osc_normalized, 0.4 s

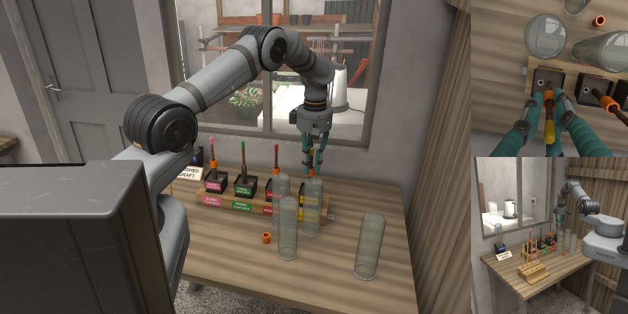R 564 -385 178, 0 0 -100, -60 80 0, 21. Base. Camera -339 -234 723, 87 8 -48, 6 -100 -5

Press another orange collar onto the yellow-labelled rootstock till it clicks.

[0.000, 0.001, -0.069, 0.000, 0.000, 0.000, 0.99, 0.000, 0.000, 0.000]
